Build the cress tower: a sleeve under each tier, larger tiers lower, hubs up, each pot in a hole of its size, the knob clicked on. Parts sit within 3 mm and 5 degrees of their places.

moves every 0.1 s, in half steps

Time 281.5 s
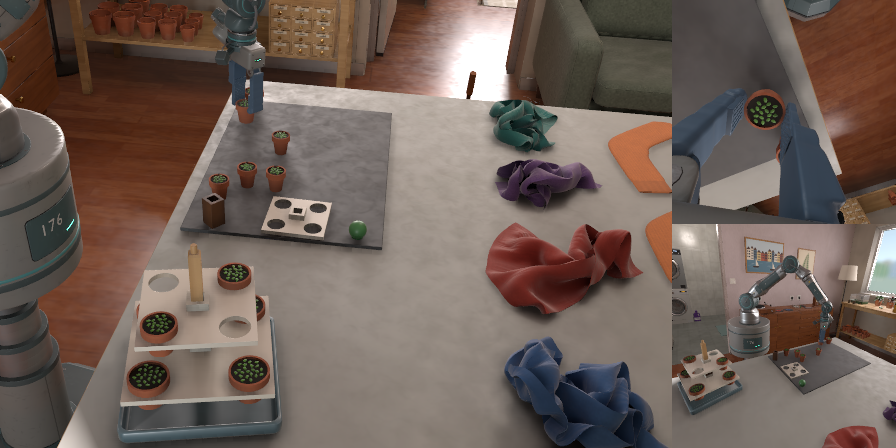C535 R453696647495600505432493573046e403566597

R492458413500506500500
R494462392500508500500
R494464388500510500500
R494468388498510501500
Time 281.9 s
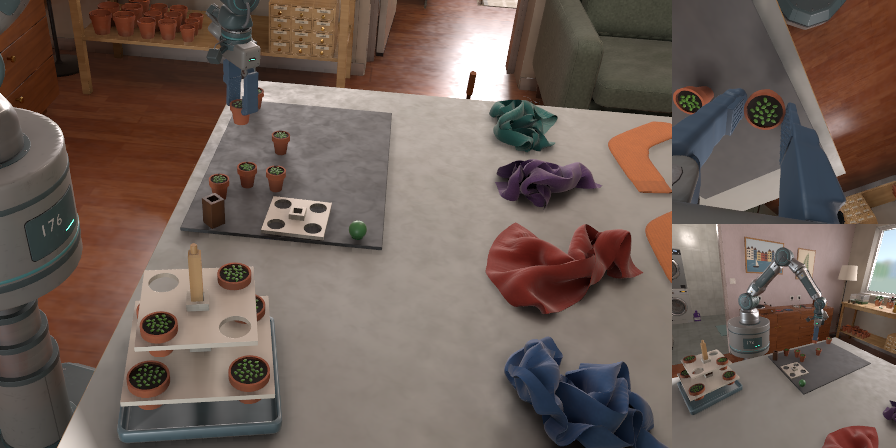C535 R452688627496600506436492577046e399556584

R493470386498510501500
R493470386498510501500
R493472386498512501500
R493472386497512499500
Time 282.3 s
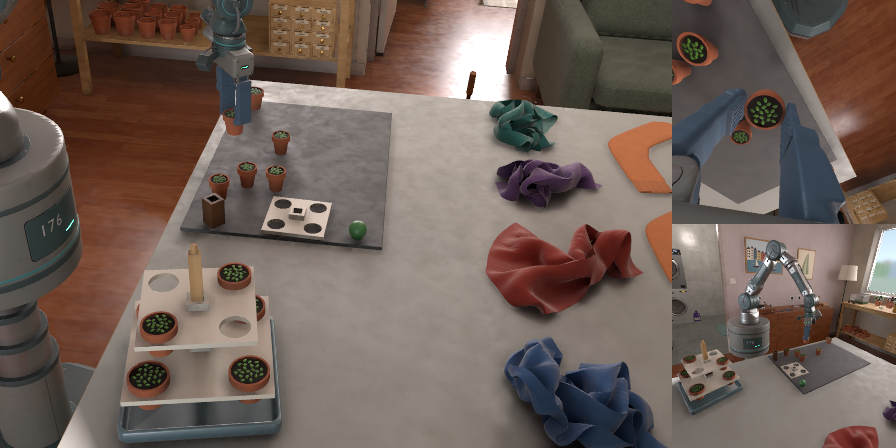C535 R452683607496600507441492580046e395549571

R493474386497512499500
R493472386498512501500
R492474384498512501500
R494474384498512501500
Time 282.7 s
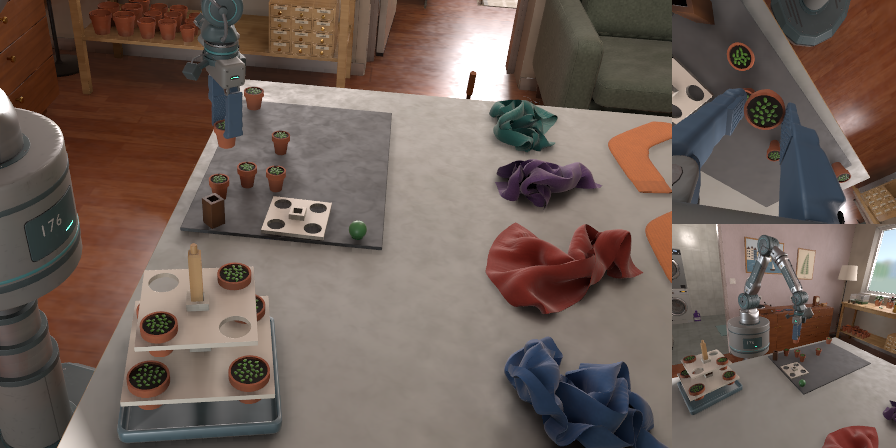C535 R451677582497600507449492586046e390544560

R492476384498512501500
R495474385498512501500
R493476386496512502500
R495474385496512500500
